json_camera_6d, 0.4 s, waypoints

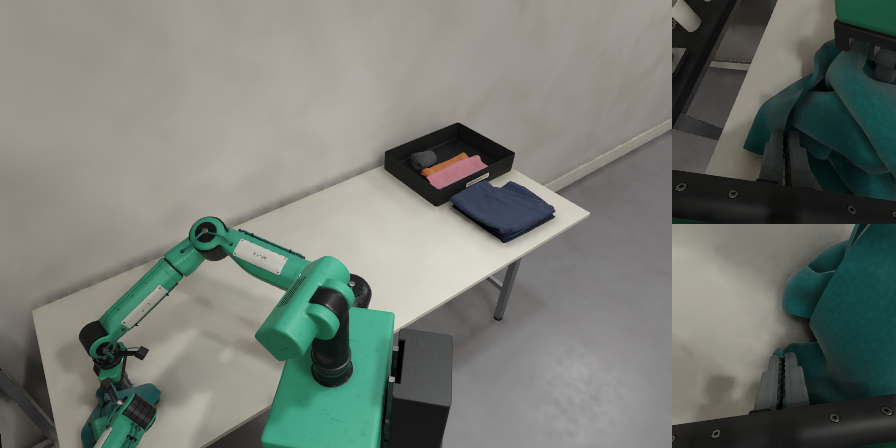R -586 447 1309, 4 76 65, 20 63 -75, 4. L -591 519 1194, -66 42 63, 66 -8 75, 4. Base. Camera 2039, -3 -76 -65
{"right": {"position": [-0.586, 0.447, 1.309], "rotation": [0.978, -0.162, 0.131, 0.205, 0.627, -0.752], "gripper": 0.004}, "left": {"position": [-0.591, 0.519, 1.194], "rotation": [-0.369, -0.902, 0.223, 0.659, -0.085, 0.748], "gripper": 0.004}, "base": [0.000, 0.000, 0.000]}

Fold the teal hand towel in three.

{"right": {"position": [-0.586, 0.449, 1.308], "rotation": [0.978, -0.163, 0.130, 0.204, 0.626, -0.752], "gripper": 0.004}, "left": {"position": [-0.589, 0.519, 1.195], "rotation": [-0.369, -0.902, 0.223, 0.658, -0.084, 0.748], "gripper": 0.005}, "base": [0.000, 0.000, 0.000]}
